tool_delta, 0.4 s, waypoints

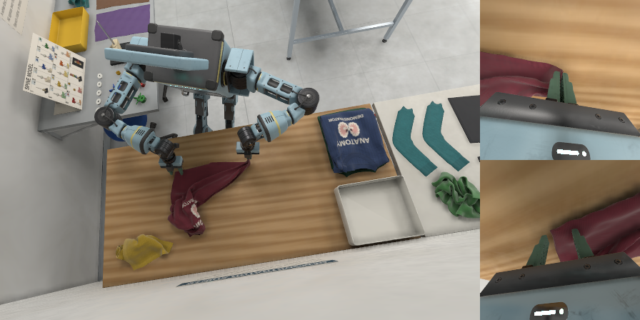R -454 1241 362, -2 95 -30, 100 1 -3, 46. L -57 1201 426, 0 99 -10, 100 0 -5, 4. Base. Camera 1270, -8 94 32, 100 9 0

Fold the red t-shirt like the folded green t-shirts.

R501501512501500500500 L500500500500500500496 B500500500
